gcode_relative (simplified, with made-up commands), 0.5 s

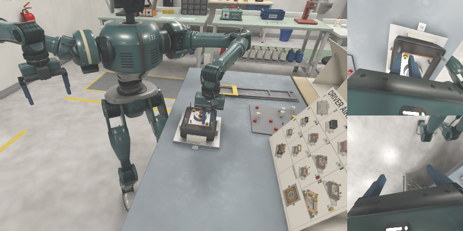R 250 -379 235, 0 0 -100, -18 98 0, 110. L 456 152 86, 1 0 -100, -64 -77 0, 18. Base. Camera 1041 -309 604, -74 38 -56, 46 89 1

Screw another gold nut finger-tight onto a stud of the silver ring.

T2 G91 G1 X0.3 Y-0.1 Z0.3 A-0.1 B0.7 C62.7 S18.2
